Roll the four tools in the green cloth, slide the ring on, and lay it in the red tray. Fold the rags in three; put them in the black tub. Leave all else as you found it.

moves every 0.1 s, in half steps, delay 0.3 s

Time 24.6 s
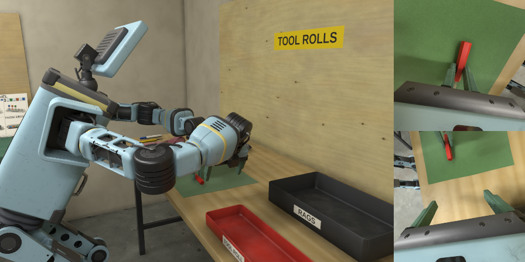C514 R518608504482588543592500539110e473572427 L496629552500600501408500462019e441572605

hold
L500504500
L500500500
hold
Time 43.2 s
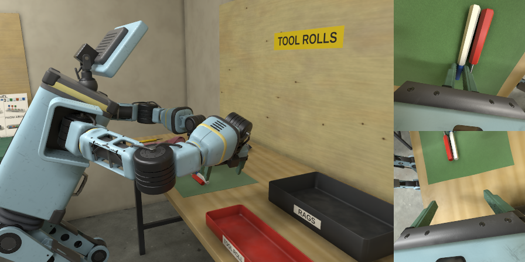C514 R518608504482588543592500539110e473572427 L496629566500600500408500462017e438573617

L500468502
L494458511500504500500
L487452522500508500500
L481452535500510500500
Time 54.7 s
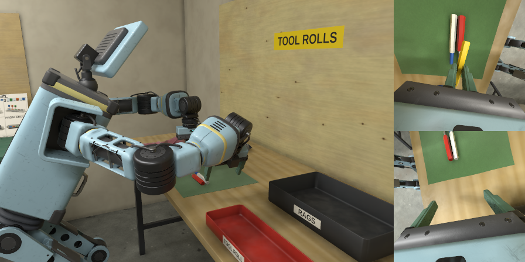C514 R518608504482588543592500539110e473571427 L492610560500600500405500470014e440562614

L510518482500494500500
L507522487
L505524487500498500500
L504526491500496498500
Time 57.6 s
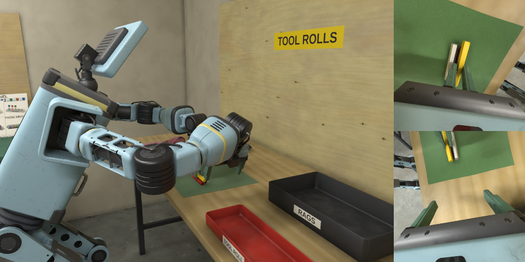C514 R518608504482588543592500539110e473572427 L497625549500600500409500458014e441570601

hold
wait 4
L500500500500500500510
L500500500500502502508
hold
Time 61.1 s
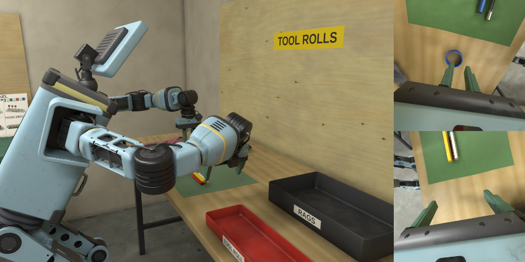C514 R518608504482588544592500539110e473572427 L486607610500600500407500462025e419563652

L479500590502502500500
L481500582502502500500
L483500574e466494524
L483504570500502500500e471492521
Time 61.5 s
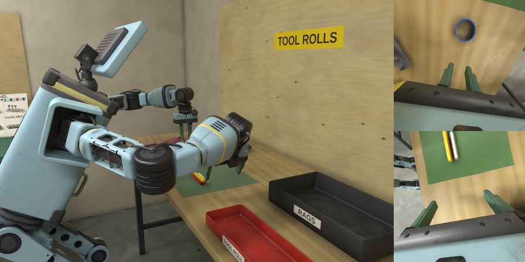C514 R518608504482588544592500539110e473572427 L481607632500600499407500464028e409564661

L484510568
L482516566500502500500
L484518566
L485520562502502500500
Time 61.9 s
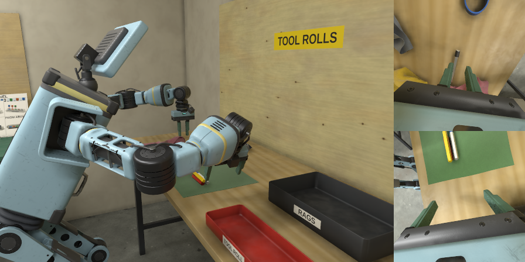C514 R518608504482588544592500539110e473572427 L477607648500600500406500466028e402563666

L484520556
L486520548500502500500
L489518543
L492512529
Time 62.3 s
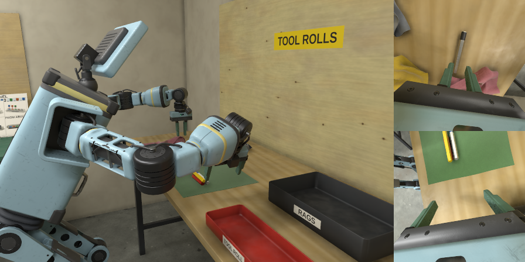C514 R518608504482588543592500539110e473572427 L474611662500600500405500467028e397565669

L494508517
L498504508
hold
hold
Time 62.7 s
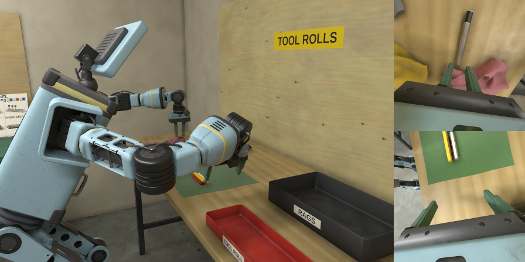C514 R518608504482588543592500539110e473572427 L472615669500600500405500468028e395566670

hold
L500506500
L500514500
L500524500
L500530500
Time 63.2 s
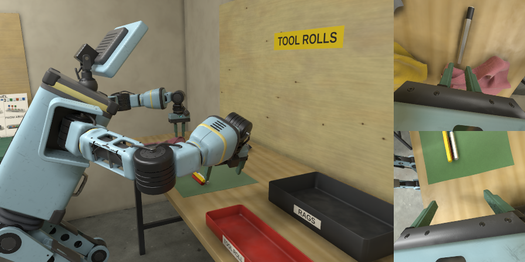C514 R518608504482588543592500539110e473572427 L472615670500600500405500468028e395567670

L500536500
L498540502e500510500
L498538502
L500532502
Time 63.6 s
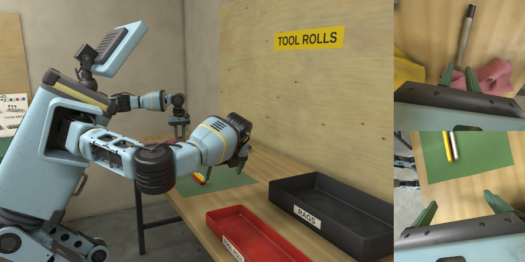C514 R518608504482588543592500539110e473572427 L472621670500600500405500468028e395570670

L500526500
L500518500
L500508500
hold
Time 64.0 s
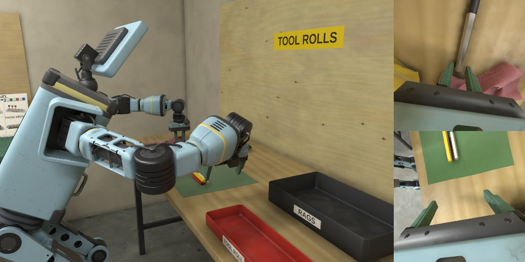C514 R518608504482588543592500539110e473572427 L471628671500600500405500468028e395572670

hold
L500500500500500500472
hold
hold
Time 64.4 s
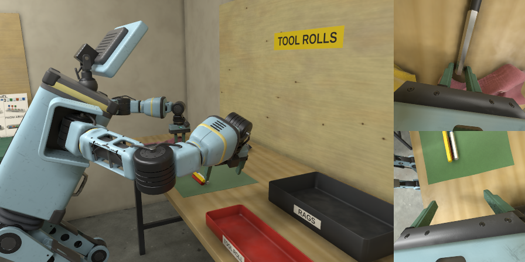C514 R518608504482588543592500539110e473572427 L471630671500600500405500468028e394572670

hold
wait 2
L500490498
L500478498
L501462496
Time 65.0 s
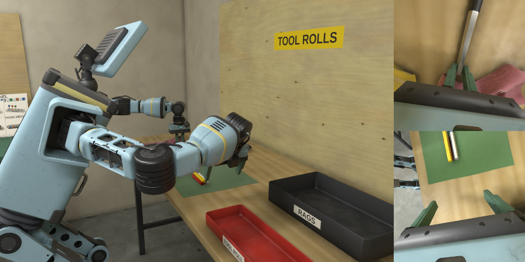C514 R518608504482588543592500539110e473572427 L471630671500600500405500468017e394572670

L501456496
L503456495
L504460493
L503472484
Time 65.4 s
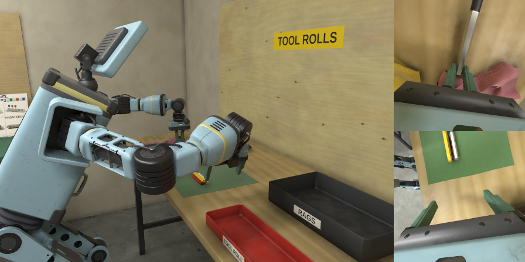C514 R518608504482588543592500539110e473572427 L471623670500600500405500468017e394570670

L506480473500498500500
L511482457e513488495
L513482446e518488492
L514484431e523492488
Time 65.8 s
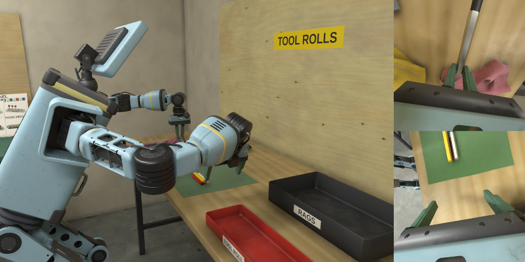C514 R518608504482588543592500539110e473572427 L472617666500600500405500467017e396567670

L516486422498498500500
L520488414
L521488410
L521490406500498500500
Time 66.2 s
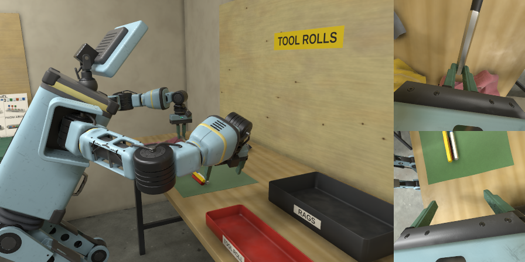C514 R518608504482588543592500539110e473572427 L475613652500600500406500467017e400566667

L521492406e545494469
L521494410e546494467
L518496414e542498466
L518500414498498500500e543502462
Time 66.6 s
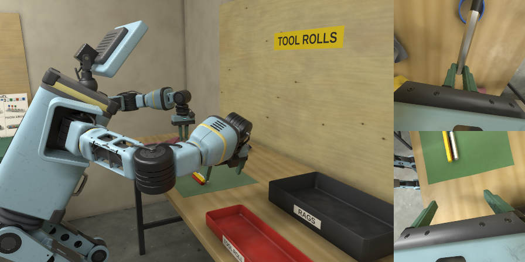C514 R518609504482588543592500539110e473572427 L480611632500600500406500465017e409565661

L518502412e543502458
L520506406500498500500e549502449
L520506402500498500500e551502443
L520508402e547500442
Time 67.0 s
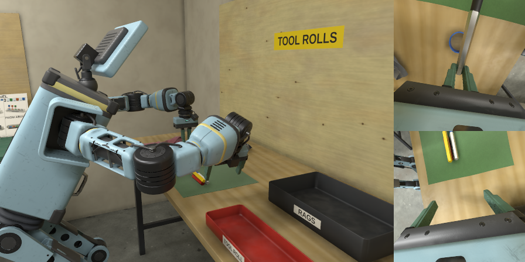C514 R517608504482588543592500539110e473571427 L484611613500600500407500464017e418565653

L520510404
L520510412498498500500
L518510422
L513512439
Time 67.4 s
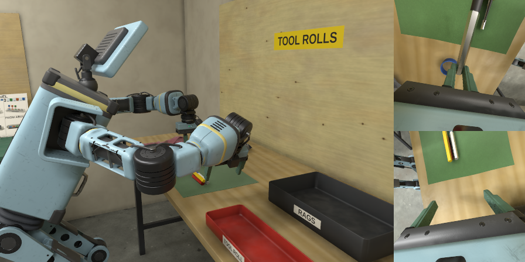C514 R518608504482588543592500539110e473572427 L489613590500600500407500464017e429566640

L509514455
L508516471
L506520481500498500500
L503522486
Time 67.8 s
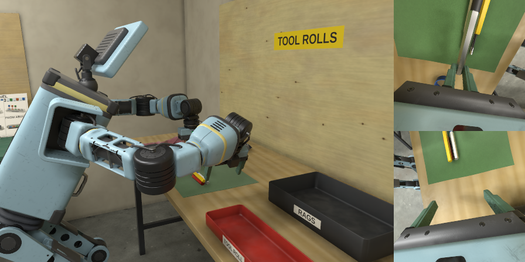C514 R518608504482588543592500539110e473572427 L491615578500600499407499463017e434567630

L502524490
L501520494
L501514496
L500506498
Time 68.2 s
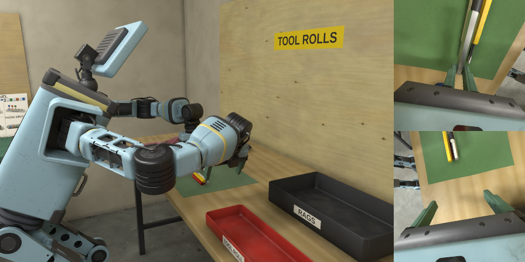C514 R518608504482588543592500539110e473572427 L492620575500600500408499462017e435570627

L500502498
hold
L500500500
hold
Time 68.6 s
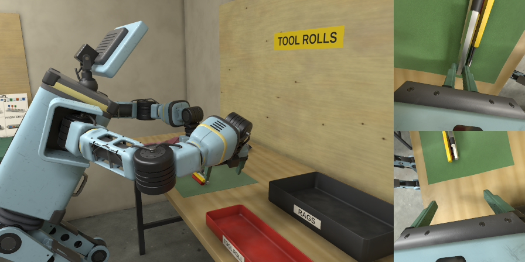C514 R518608504482588543592500539110e473572427 L492622574500600500408499462017e435571626

L500506500
L500512500
L500514500
L500512500
L500508500
hold
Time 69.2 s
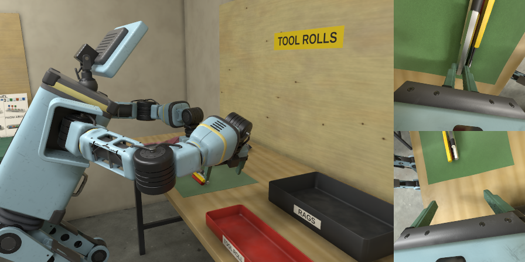C514 R518608504482588543592500539110e473572427 L492624574500600500408499462017e435572626

hold
hold
hold
L500500500
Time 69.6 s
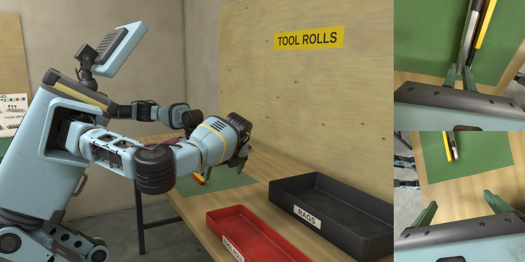C514 R518608504482588543592500539110e473572427 L492625574500600500408499462017e435573626

L500502500
L500504500
hold
L500502500
L500502500
L500504500
hold
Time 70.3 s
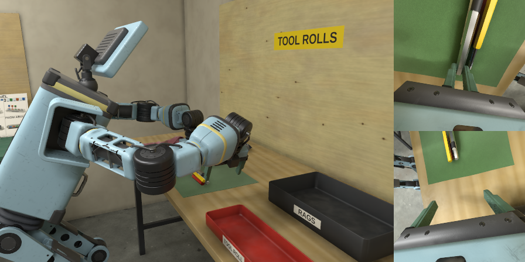C514 R518608504482588543592500539110e473572427 L492626574500600500408499462017e435573626

L500502500
L500502500
L500504500
hold
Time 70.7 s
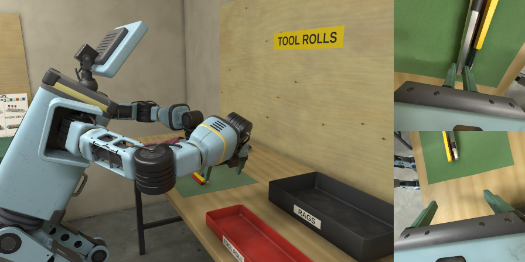C514 R518608504482588543592500539110e473572427 L492626574500600500408499462017e435573626

L500500500
hold
hold
hold
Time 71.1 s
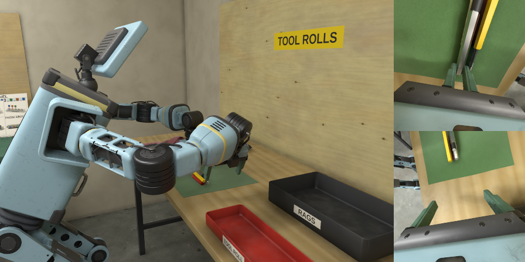C514 R517608504482588543592500539110e473572427 L492627574500600499408499462017e435574626

hold
hold
L500500500502500498510
L500500500502500498506
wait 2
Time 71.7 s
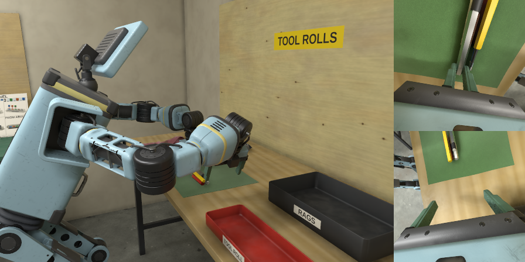C514 R518608504482588543592500539110e473572427 L492627574500600500408500462017e435574626

hold
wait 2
R495502503496500499488 L500492498
R491502506493500496477 L500484500
R483504511491500496500 L500474500
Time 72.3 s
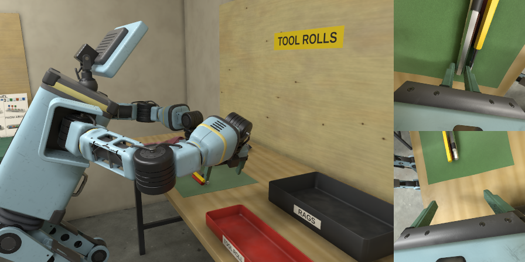C514 R518608504482588543592500539110e473572427 L492627574500600500408500462023e435573626

R476506516491500496482 L500468502
R469508520489500496500 L500468502
R465508521489500496488 L500474502500498500503
R460508524489500494500 L492480500
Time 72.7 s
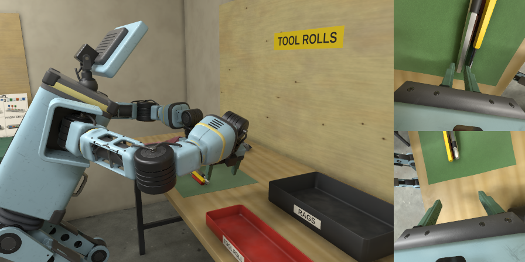C514 R514609506484591538592500539075e473572428 L492622574500600500408500462023e435571626

R460510524487500493488 L479484502
R458510526487500495500 L467488501
R460512526487500495489 L461490502500500500504
R463512521489500496500 L457492499
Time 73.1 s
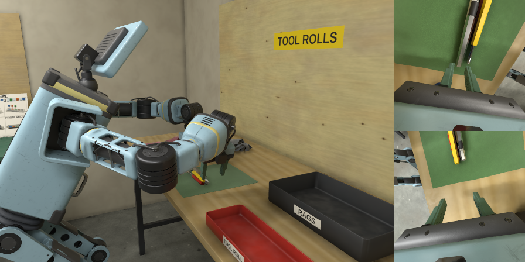C514 R507611511488594530592499539056e474572429 L491617574500600500408501461026e435569628

R466512517489500496500 L457494499
R470514514489500496500 L460502496500498502500
R470516514489500496496 L462508494e490502516
R471520512489500496500 L465514493
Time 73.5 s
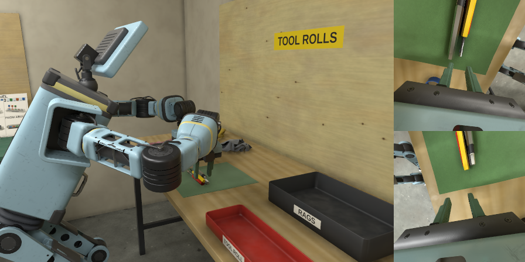C514 R499614516491597521592500539041e477573433 L482615575501600500408501461030e432569633

R469522512489500496500 L463518492
R469524512489500496500 L463524490
R471524510489498496496e512504521 L465524491
R476524507489498496500 L469522492
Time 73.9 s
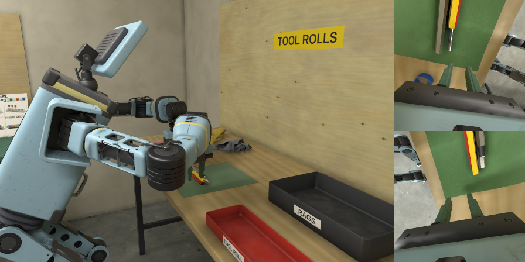C514 R492617519495599512592500539037e479574437 L474617573500600500408500460030e430571636

R480520506491500496500 L473520492
R485514505493500496500 L481516494
R491510504493500496500 L489512496
R496504501
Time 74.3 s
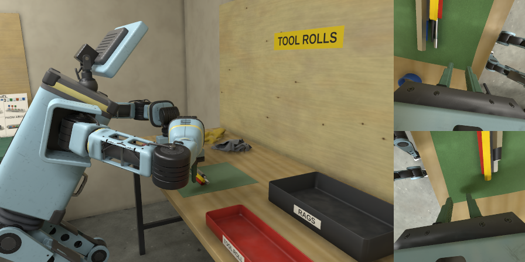C514 R486623521499600503592500540033e482576442 L466623571500600500408500460030e429575638

R500502500498500500497 L498502500
hold
R500500500
hold
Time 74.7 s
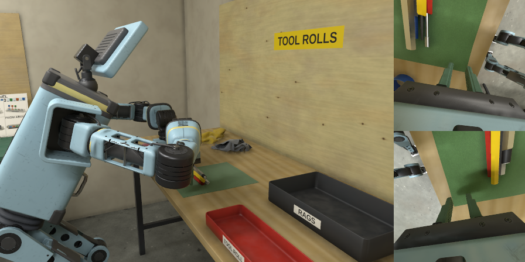C514 R485624521501600500592500540030e483576444 L465624571500600500408500460030e429576638

hold
R500504498 L500502500
R500508498 L500506500
R500512498 L500512500
R501514496 L498516500
R501516496 L498516500
